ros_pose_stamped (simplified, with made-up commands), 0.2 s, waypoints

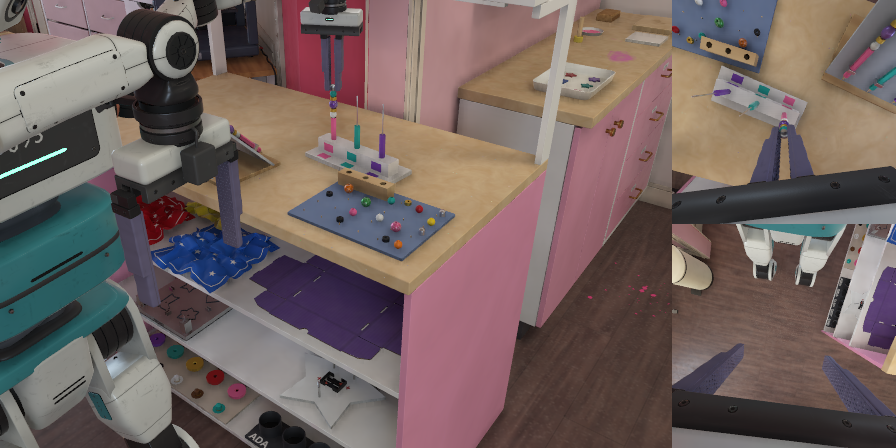R 371 37 235, 0 0 -100, 0 100 0, 128. L 76 780 180, 0 0 -100, -94 -35 0, 12. Base. Camera 853 -380 665, -47 71 -52, 84 55 -1
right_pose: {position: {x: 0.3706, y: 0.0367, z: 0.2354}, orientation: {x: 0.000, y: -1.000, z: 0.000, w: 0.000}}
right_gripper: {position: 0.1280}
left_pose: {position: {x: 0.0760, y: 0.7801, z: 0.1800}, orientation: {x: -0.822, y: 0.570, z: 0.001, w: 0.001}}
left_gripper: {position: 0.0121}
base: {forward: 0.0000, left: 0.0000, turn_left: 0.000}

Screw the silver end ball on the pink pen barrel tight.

right_pose: {position: {x: 0.3706, y: 0.0367, z: 0.2353}, orientation: {x: 0.000, y: -1.000, z: 0.000, w: 0.000}}
left_pose: {position: {x: 0.0760, y: 0.7802, z: 0.1800}, orientation: {x: -0.729, y: 0.685, z: 0.000, w: 0.001}}
left_gripper: {position: 0.0000}
